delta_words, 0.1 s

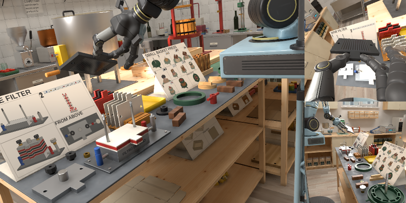R -172 102 908, -75 57 34, 60 37 71, 25, tips 0 -26 175, 30 95 176, 0 22 178, -30 95 176. Base. Camera 472, -4 30 95, 99 13 0

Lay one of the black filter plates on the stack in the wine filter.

R right 37 down 46 near 19 tipaway 10 cw 1 tipright 3 close 15t500522492i500500500m500467485 B500500500
